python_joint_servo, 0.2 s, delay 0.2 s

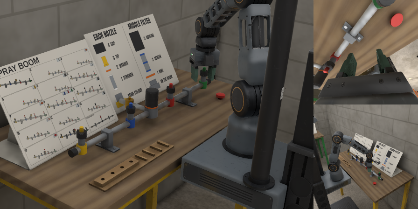R joints 35 9 120 0 51 1, 363 -208 120, -1 1 -100, -59 -81 0, 54. Torso joints 465. Base. Camera -529 1365 798, 52 -75 -41, -81 -59 5
arm.servo_j([0.605, 0.159, 2.095, 0.004, 0.898, 0.025])
arm.gripper.move(0.054)
torso.move(0.465)
base.move(0.000, 0.000, 0.000)

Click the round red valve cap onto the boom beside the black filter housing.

arm.servo_j([0.796, 0.347, 1.985, -0.010, 0.817, -0.674])
